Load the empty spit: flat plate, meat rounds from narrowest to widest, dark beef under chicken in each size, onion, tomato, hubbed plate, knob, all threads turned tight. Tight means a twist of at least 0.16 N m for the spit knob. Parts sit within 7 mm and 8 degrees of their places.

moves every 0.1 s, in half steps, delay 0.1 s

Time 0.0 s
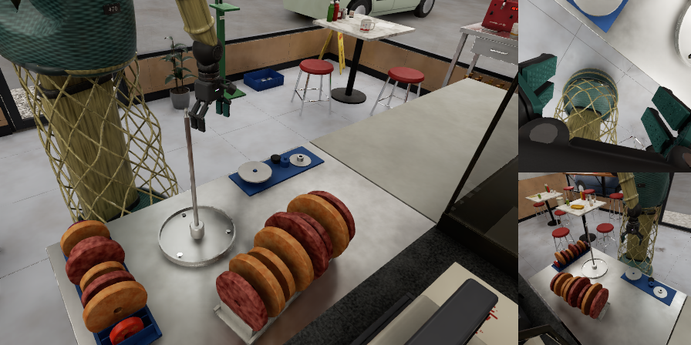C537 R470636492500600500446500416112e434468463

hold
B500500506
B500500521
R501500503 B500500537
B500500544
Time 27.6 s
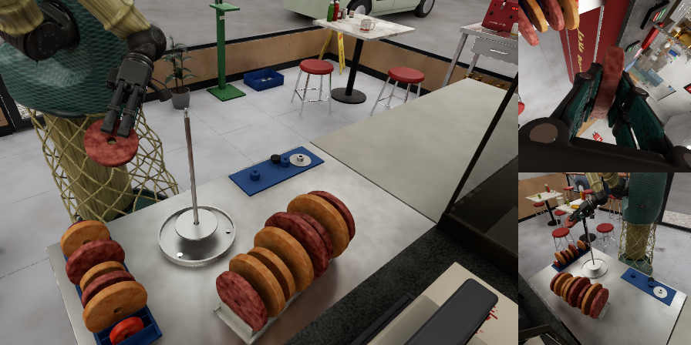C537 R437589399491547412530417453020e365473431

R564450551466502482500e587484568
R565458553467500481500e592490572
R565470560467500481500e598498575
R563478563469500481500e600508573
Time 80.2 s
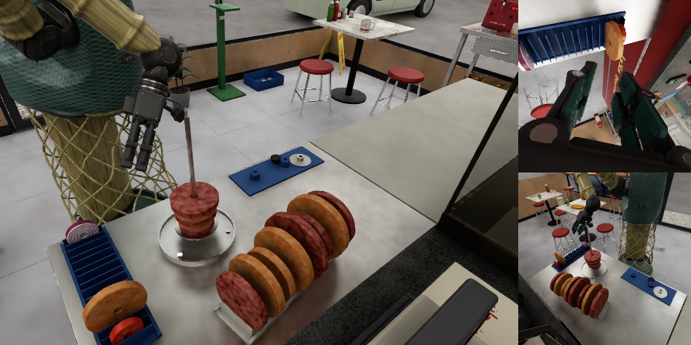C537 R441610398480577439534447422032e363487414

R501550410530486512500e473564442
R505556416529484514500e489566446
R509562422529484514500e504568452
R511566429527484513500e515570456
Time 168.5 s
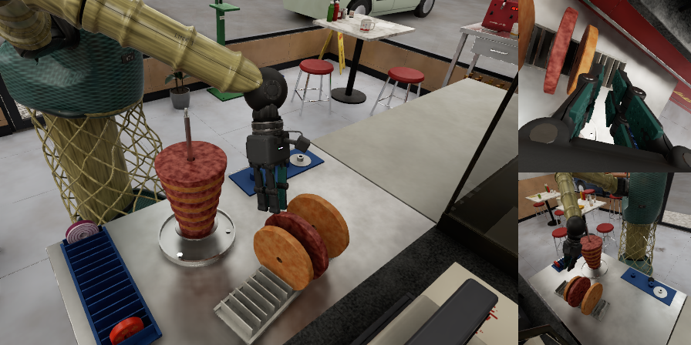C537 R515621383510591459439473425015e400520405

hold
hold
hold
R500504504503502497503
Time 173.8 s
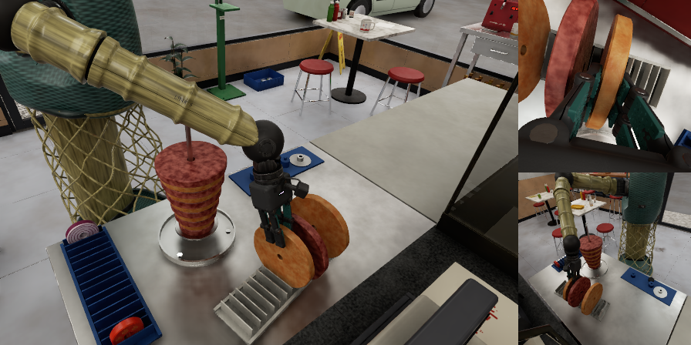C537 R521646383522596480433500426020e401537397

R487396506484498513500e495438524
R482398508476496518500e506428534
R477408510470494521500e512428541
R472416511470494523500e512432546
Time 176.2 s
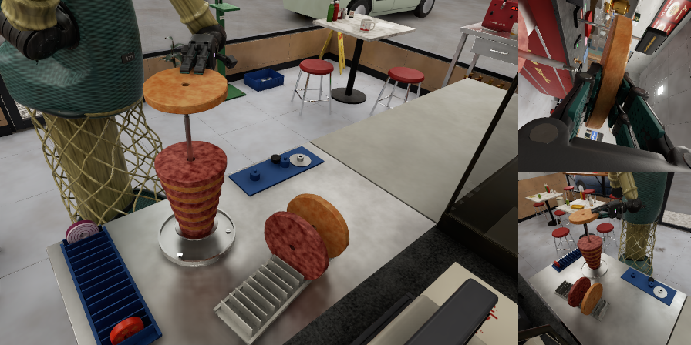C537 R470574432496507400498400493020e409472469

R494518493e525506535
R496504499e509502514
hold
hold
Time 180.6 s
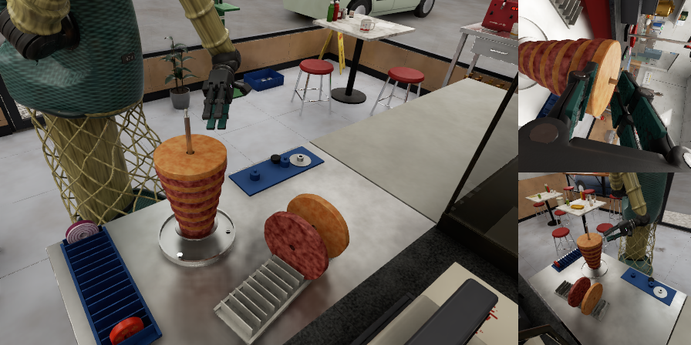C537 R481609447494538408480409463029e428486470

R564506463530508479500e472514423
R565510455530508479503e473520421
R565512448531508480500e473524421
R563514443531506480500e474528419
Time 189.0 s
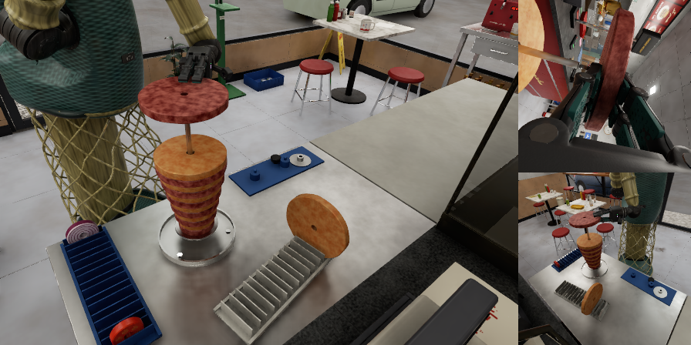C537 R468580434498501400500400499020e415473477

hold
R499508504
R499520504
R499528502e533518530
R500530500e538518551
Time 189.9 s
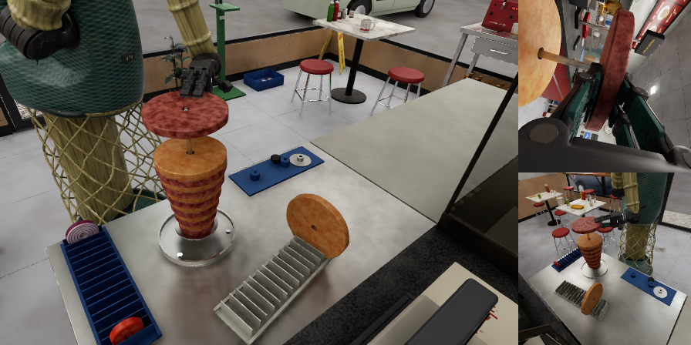C537 R468590435498501400500400499020e424479484

R499564502509500499500e534538474
R499558502507500498500e530536473
R500544500504500500500
R500528500502500501500
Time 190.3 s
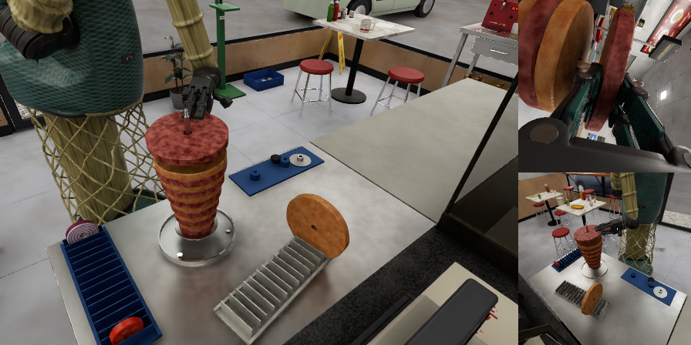C537 R468605434498509400500400491020e431486478

R499512504
hold
hold
hold
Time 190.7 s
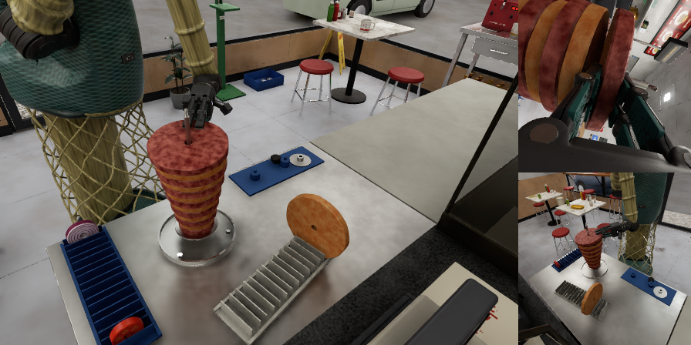C537 R468609434499511401500401489020e433489478

R500498500498502499510
R500498500498502499506
hold
hold
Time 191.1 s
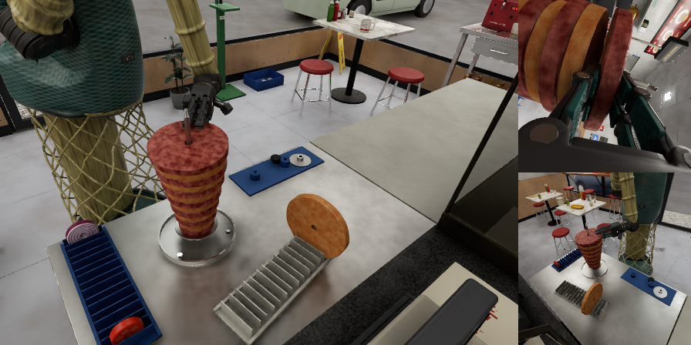C537 R468609434498511401500401489027e433489478

R498500510
R501500526
R500500543e507502520
R502500556e508502523
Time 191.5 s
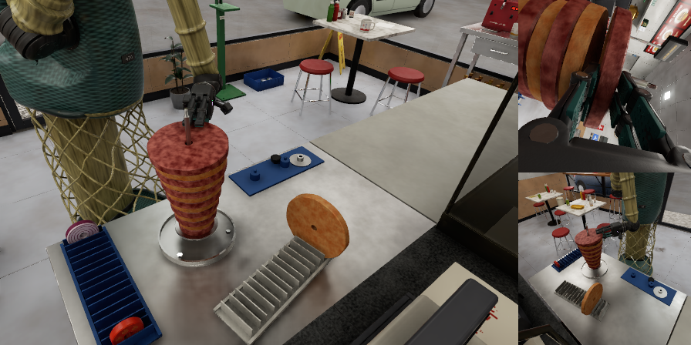C537 R468609435498510401499401490026e434489479

R505492558504500500500e500494522
R512482556510502495500e484480513
R522480547517506489503e473476492
R533490530525508484500e471480465
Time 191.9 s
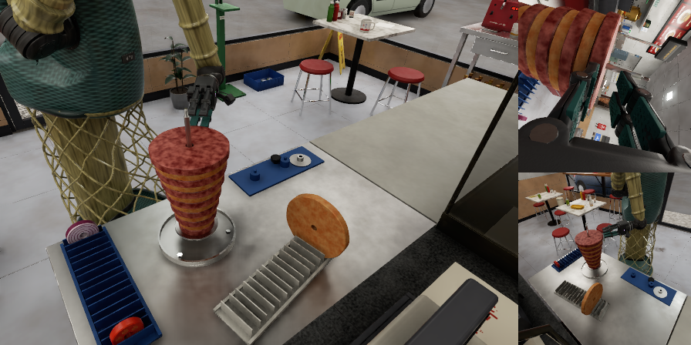C537 R469608446498513401499401487026e433487483

R542502512531508482500e471488448
R551510503533510483500e476498439
R558514495533510483500e482508435
R565516489531508482500e486514430
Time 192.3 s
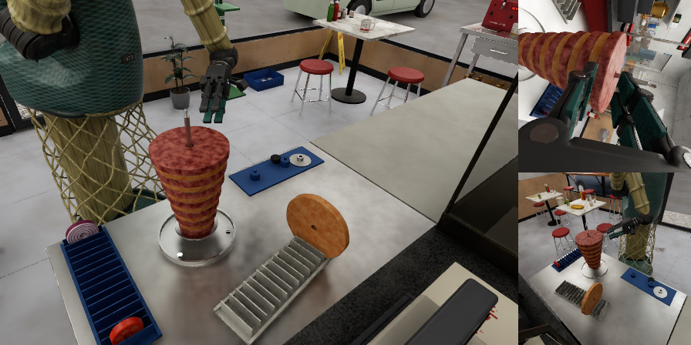C537 R477607452494532405486406469029e427485473

R568520479531508482503e489522429
R574522471531508480500e490528427
R577522463531508480500e489532425
R577522457531508480500e490536425
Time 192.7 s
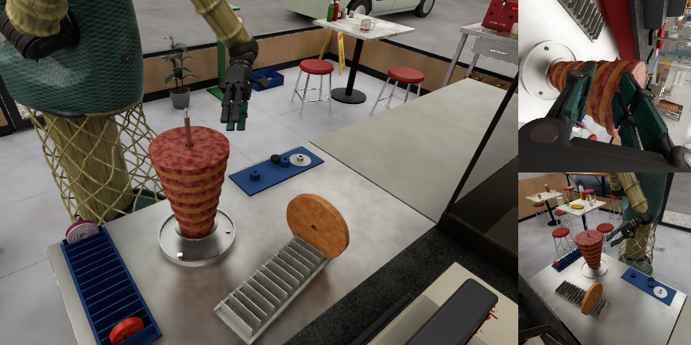C537 R493611448494557418469421447032e425489458

R578522453531508480500e490540427
R580522450531508480500e490546427
R577522446531508480500e490550427
R574522443530508479500e489552429
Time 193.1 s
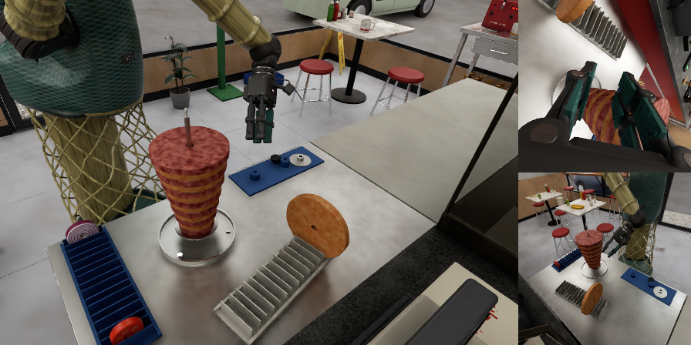C537 R508615440497573432457438435032e424498443

R572520442530508477500e488556431
R569522443530508477500e487556435
R562522445530508479500e487558439
R558524450530508479500e485560440
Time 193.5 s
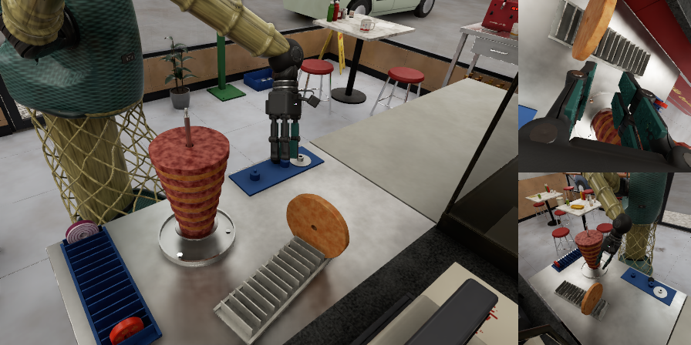C537 R525620427505587451444461427032e422510428

R551528453530508477500
R542532458530508479500
R535534466524506483500
R524538477513502488500
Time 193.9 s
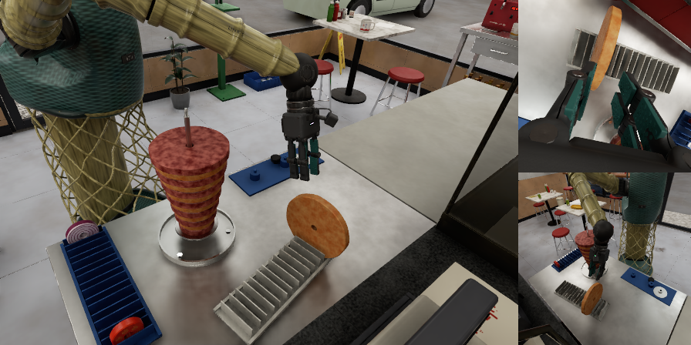C537 R537625416515594471435488425032e419523416

R513530490507500492500
R505514498
hold
hold
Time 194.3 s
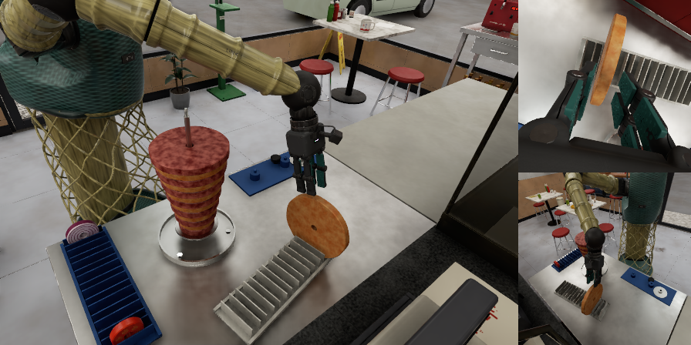C537 R542632412522596481433500426032e419530413

hold
R501516496e503512497
R505532493e508524495
R508546490e516530498
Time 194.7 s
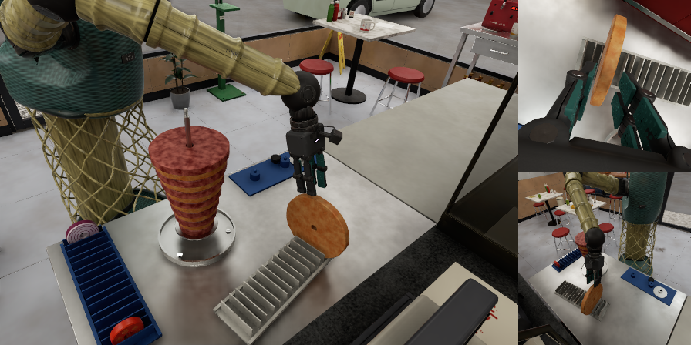C537 R542632412522596480433500426032e419530413

R511552489e519534501
R510548491e518530503
R508536495e514522503
R504516500e508512501
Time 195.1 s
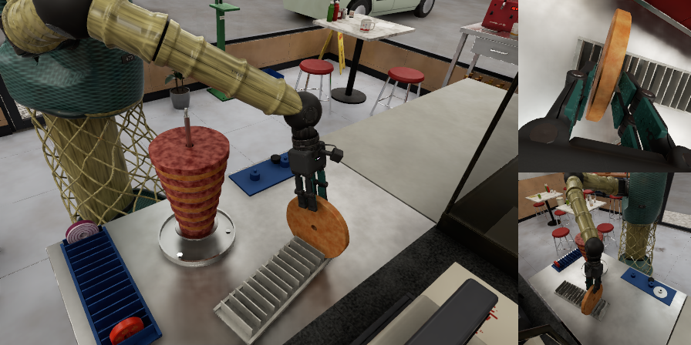C537 R543643410522596481433500426032e423537413

R500506500e503506499
R500498500
hold
R499498502500502500482
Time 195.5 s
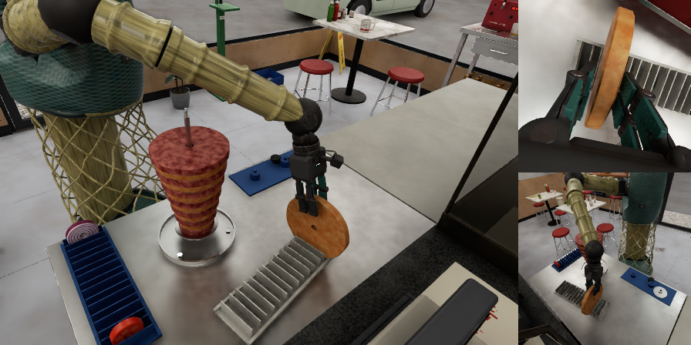C537 R544646409522596480433500426032e424539413

hold
hold
hold
hold
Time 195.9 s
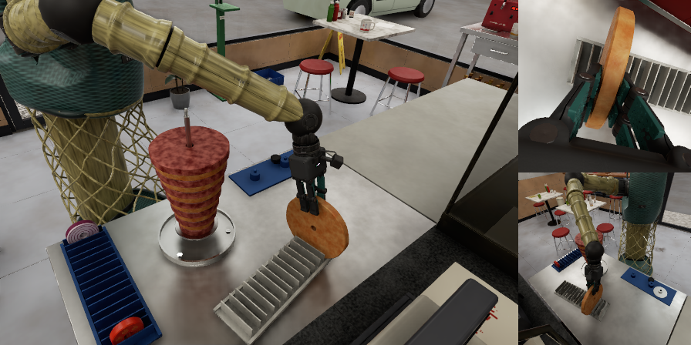C537 R544647409522596480433500426020e424539413

R500496500498500499492
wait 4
R499494502
R499492502
hold
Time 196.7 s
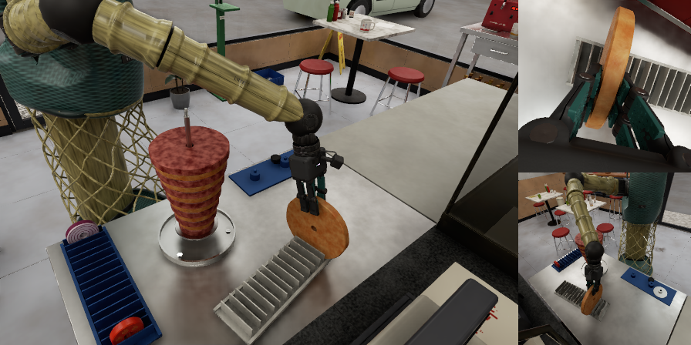C537 R544647409521596480433500426020e424539413

hold
hold
R499474502
R499452502
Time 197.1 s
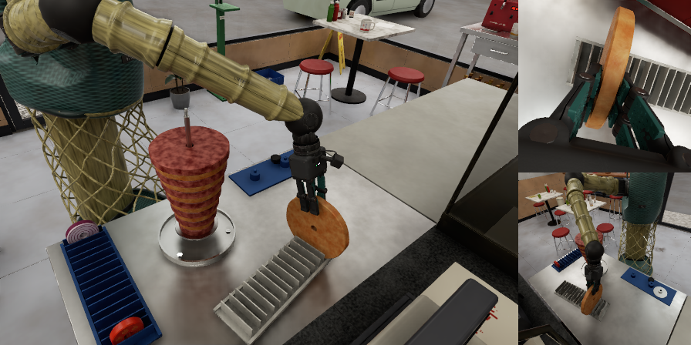C537 R544646409521596480433500426020e424539413

R497424501497498501500e483466500
R492402499494498504500e481456503
R486388492486496509500e485442516
R479392488479494515500
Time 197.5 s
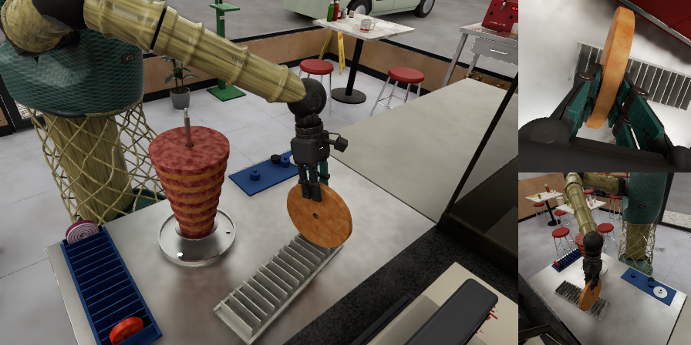C537 R544635409520596479433498426020e421532413

R471402486474492518500
R467410485470490521500
R459416484470490523500e493442534
R454420486470490523500e488446530
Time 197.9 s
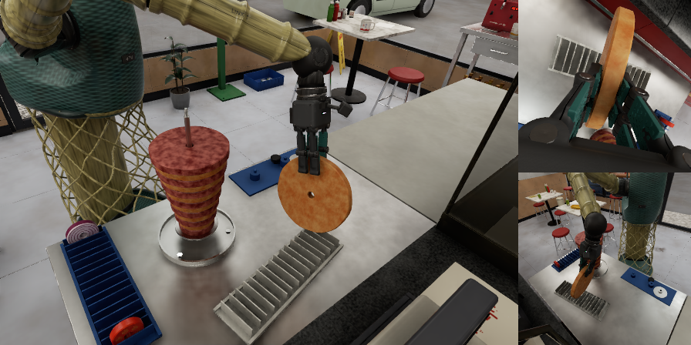C537 R538611405509592462440475424020e420517421

R448424486470490523500
R443426491470490523500
R437432497470490521500
R434436500469490520500e471440530
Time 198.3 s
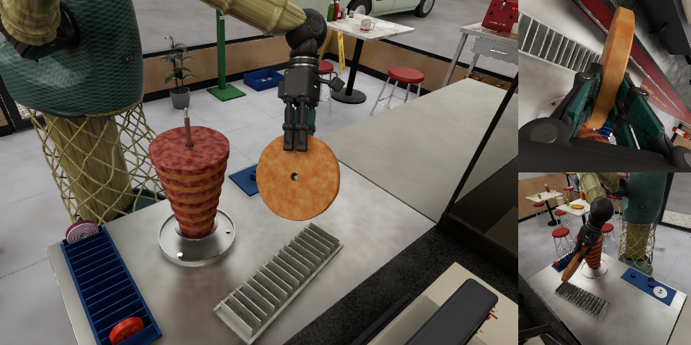C537 R527595402497582443452449429020e416505427

R429440507468490522500e471442531
R424446513468490522500e470440538
R422452523469490520500e468440543
R419454533467490519500e470440549
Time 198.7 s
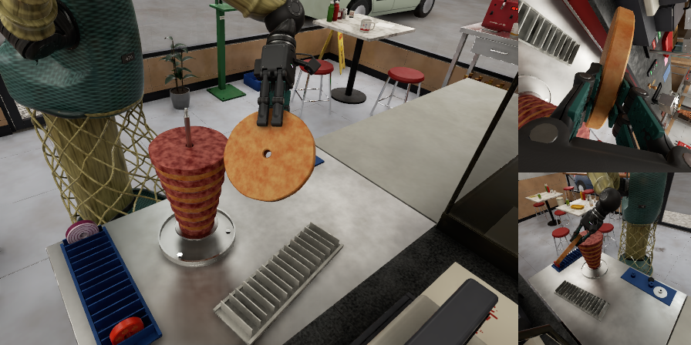C537 R511583403491566425466428440020e409492434

R415462542467490519500e474442554
R416470551467490519500e481446559
R418478562465490518500e491452567
R419486569466490517500e499458575
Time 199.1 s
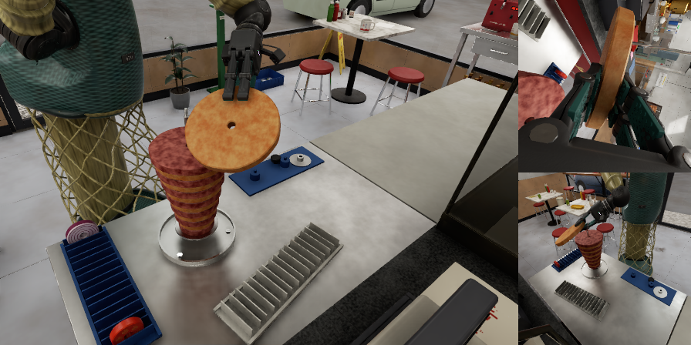C537 R494575411491545411482412457020e403479445

R421494576464490514500e511466582
R424502578464492514500e527476586
R436512570463494511500e544490586
R448520557466494510500
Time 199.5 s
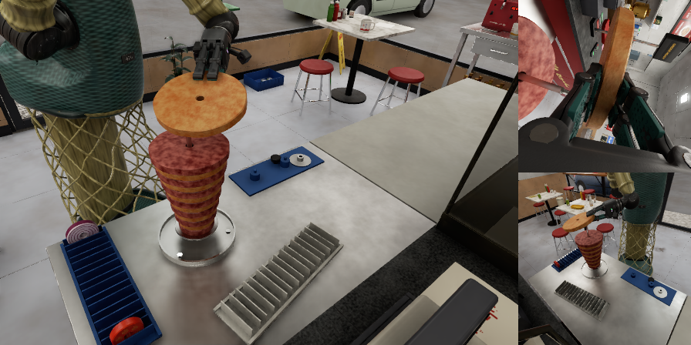C537 R476574427495520402494402480020e404471462

R464526531474496507500e554508581
R477524508483498504500e547510576
R489514500490498503500e530508550
hold
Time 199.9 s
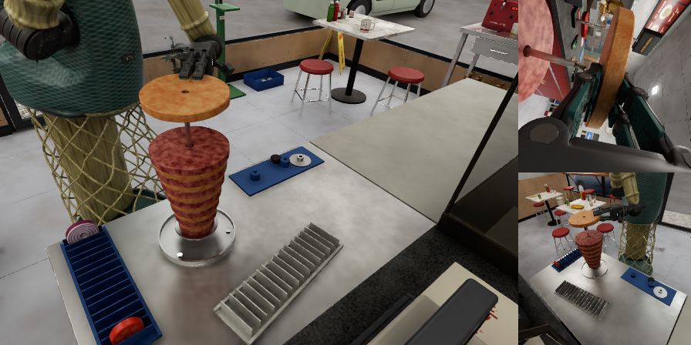C537 R469578434498503400499400497020e414472478

hold
hold
hold
hold
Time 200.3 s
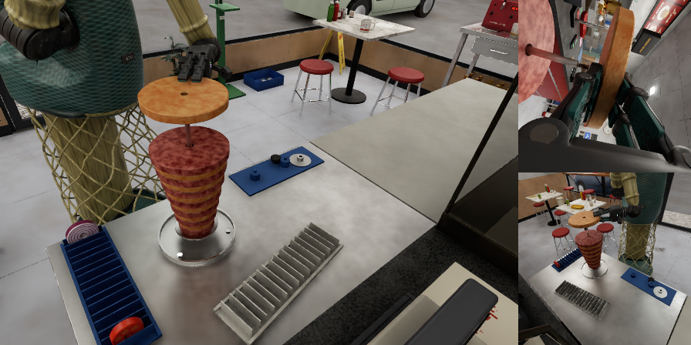C537 R468580434498501400500400499020e415472480

R499498502
R499500502
hold
hold
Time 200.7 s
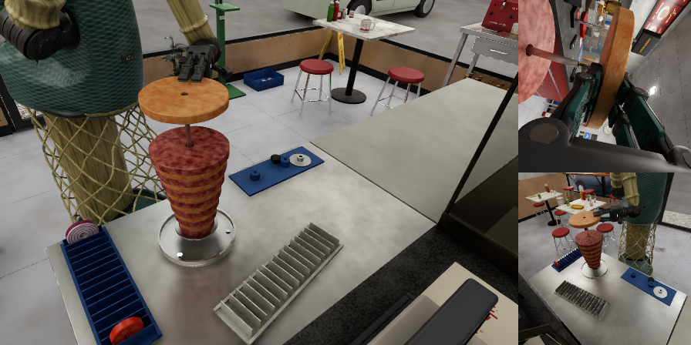C537 R468580434499501400500400499020e415472480

hold
hold
R499510502
R499524502
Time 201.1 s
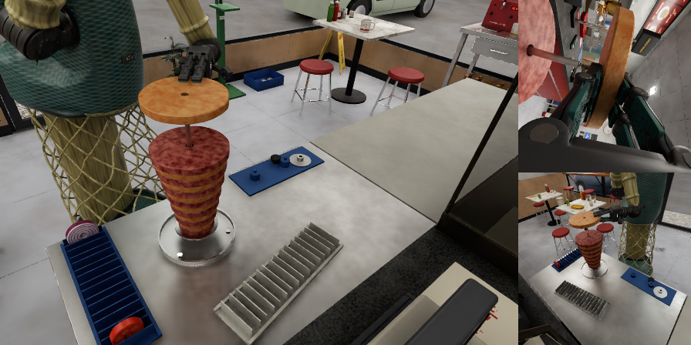C537 R468580435499501400500400499020e415472480

R500532500494500500500
R500534500e536528497
R499536502498502499500
R497542501502502501500
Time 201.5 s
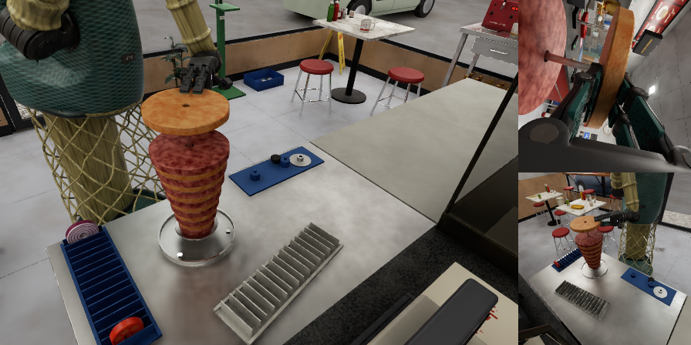C537 R468588435498500400500400500020e421477480

R500550500508500501500
R500556500515498500500e514522465
R498548499511500498500
R498532499504500500500
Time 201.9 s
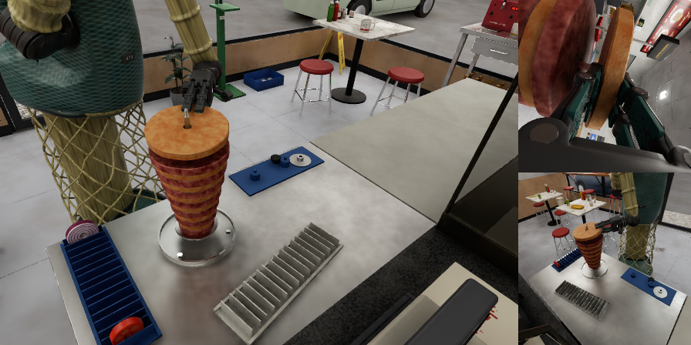C537 R468600435498510401500400490020e426483475

R500516500
hold
hold
hold
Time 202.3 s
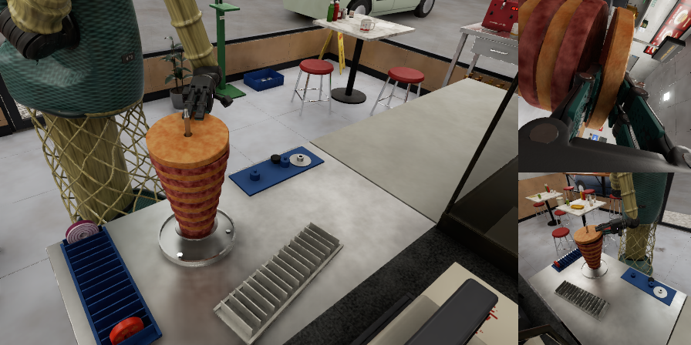C537 R468603435498511401500401489020e428485474

R500498500500500500510
R500498500500500500506
hold
hold
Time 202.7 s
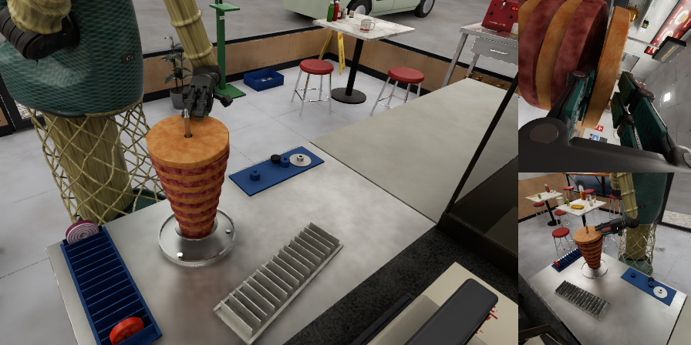C537 R468603434498511401500401489031e428485473

hold
hold
hold
hold
R498498510
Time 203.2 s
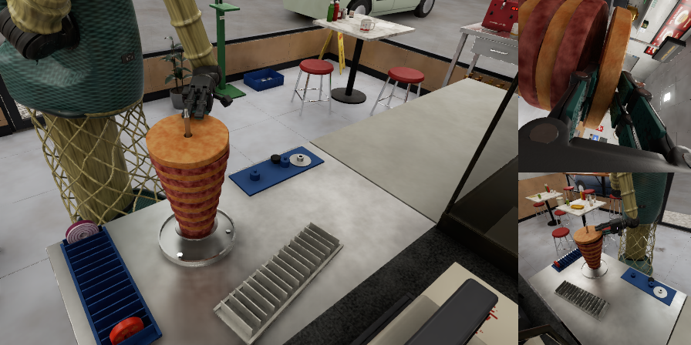C537 R468603434498511401500401489027e428485474

R499498525
R501498541e508502518
R501498552e509502521
R497492552502500501500e502494522
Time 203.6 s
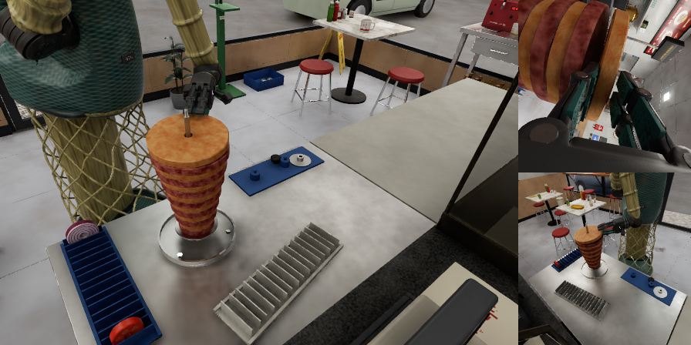C537 R468603440498511401500401489026e429485476

R489480551503500503500e488482521
R479478543509500510503
R471488525519500518500
R464498503525500525500
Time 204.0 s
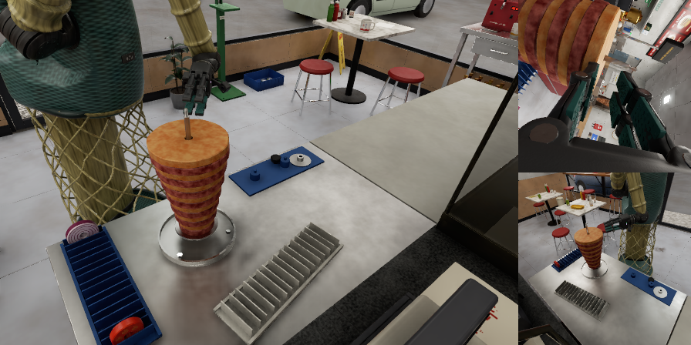C537 R466600450498514401504401485027e427482480

R460508493527500525500e452480441
R455514489527500524500e452488430
R450520485527500524500e451492427
R446526479527500524500e450498425
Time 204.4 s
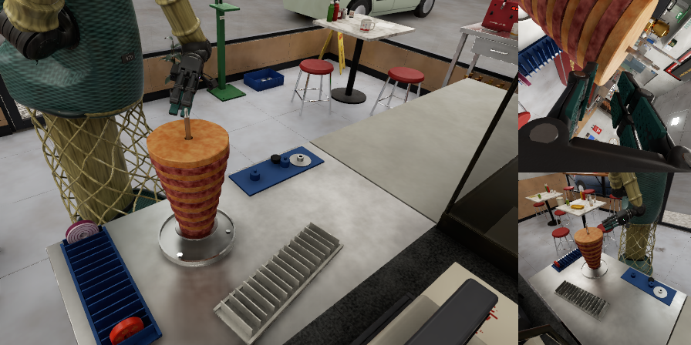C537 R456602449494535406524409465029e416477468

R444530474528500522500e448502419
R439536470529500520503e444508414
R438540465529500520500e441514410
R435546462531500521500e437520409
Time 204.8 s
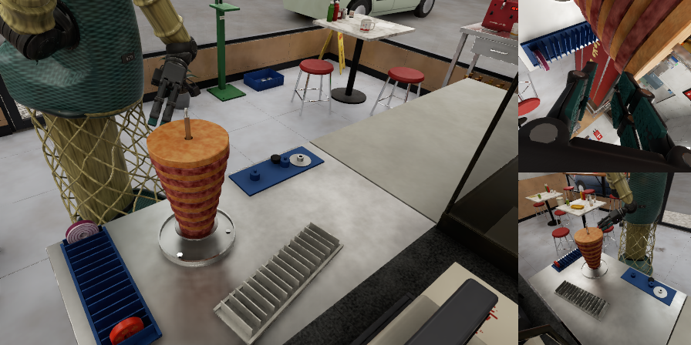C537 R444608444488550414536422449031e405477450

R436550460531500519500e433524407
R434552459532500517500e431532407
R437554458532500517500e426536409
R438558456532498517500e423542412
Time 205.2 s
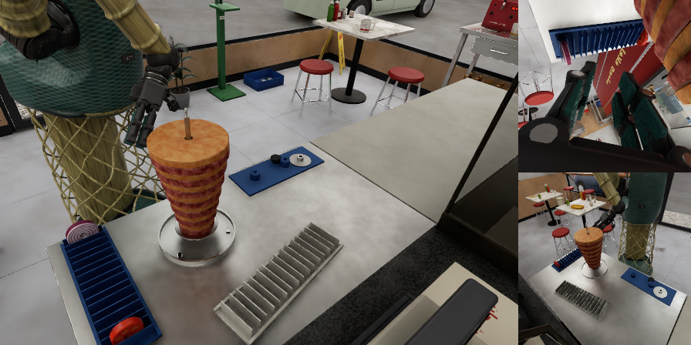C537 R428621433478569430548445431032e390483430

R439558457531496514500e419546417
R441558458532496512500e417550422
R447560460534496513500e418552429
R451560461534496513500e420554435
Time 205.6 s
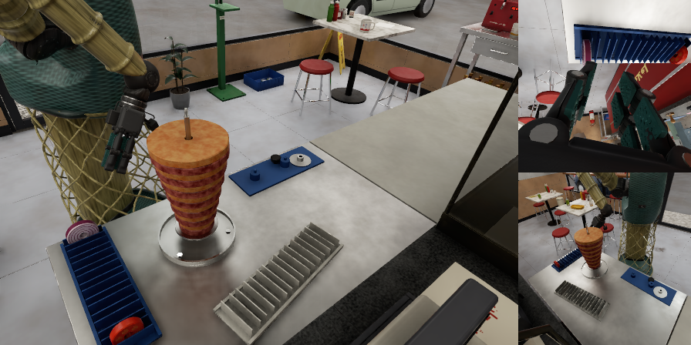C537 R415634424472581448555469422032e373493411

R454558463532494512500e424558440
R458558464531494510500
R459562467527494508500
R464558471517496505500e463544468
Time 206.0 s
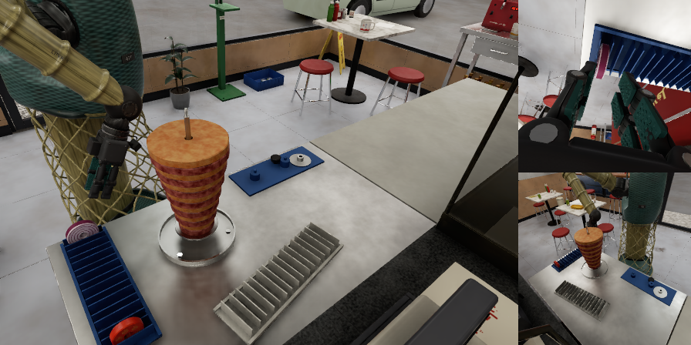C537 R405648415466588468560494420032e356506397

R477546482507498503500e483536476
R488528491
R494512498
R499500502
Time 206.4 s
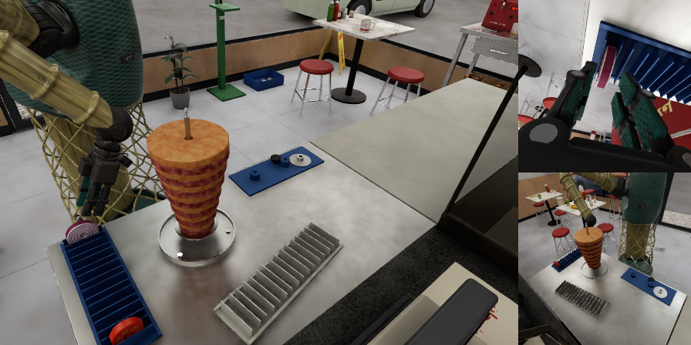C537 R400657411464589473561500421032e352514392

hold
hold
R497514497500500500497
R493530491
